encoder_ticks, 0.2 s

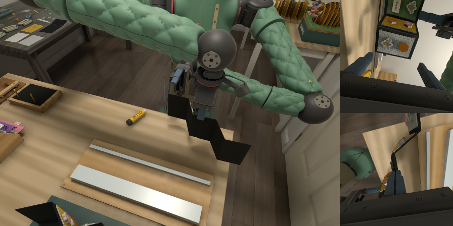R joints 116 34 -107 109 -71 81 -3, 703 -56 158, 0 0 -100, 96 -27 0, 1. L joints 73 18 -96 138 -20 -102 -5, 561 -137 107, 95 -31 -1, 1 0 100, 110. Torso joints 542. Camera 1097 -152 585, -68 0 -73, -2 100 3
3365,2430,831,3292,1242,2971,2015,1,2879,2258,958,3620,1821,891,1995,110,542

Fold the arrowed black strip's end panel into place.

3359,2443,834,3295,1236,2977,1951,1,2893,2258,973,3642,1842,871,1986,110,543
